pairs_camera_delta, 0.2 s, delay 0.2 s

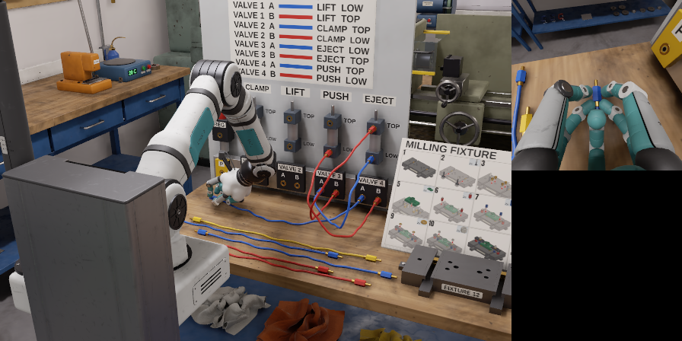R -119 86 1846, -56 43 71, 80 51 33, 22, tips 0 -24 146, 23 -7 147, 7 8 145, 12 -17 93, -9 -3 144. Base. Camera 799, -3 -93 -38

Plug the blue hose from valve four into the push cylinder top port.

position x=+0 y=-11 z=-5 rotation rx=+0.0 ry=+0.0 rz=+0.0 grip=-15 thumb thumb_x=+0 thumb_y=+0 thumb_z=+0 index index_x=+0 index_y=+0 index_z=+0 middle middle_x=-11 middle_y=-9 middle_z=-9 ring ring_x=+0 ring_y=+0 ring_z=+1 little little_x=+12 little_y=+7 little_z=-9 | base forward=+0 left=+0 turn_left=+0.0
